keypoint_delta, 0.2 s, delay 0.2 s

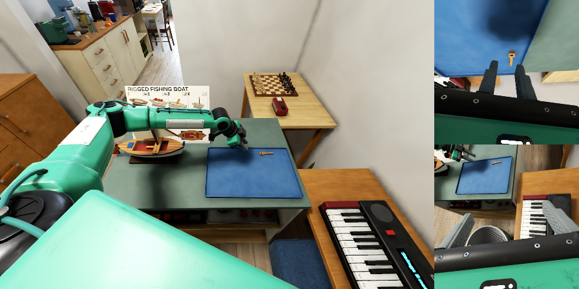R 530 250 52, -30 66 69, 95 18 25, 110. L 129 581 516, 57 82 9, 9 -17 98, 28. Base. Head 23 48. Camera 686, 0 74 67, 100 0 0

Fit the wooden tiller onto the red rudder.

R500500500500501500500500500 L560546527523484487534470485 B500500500
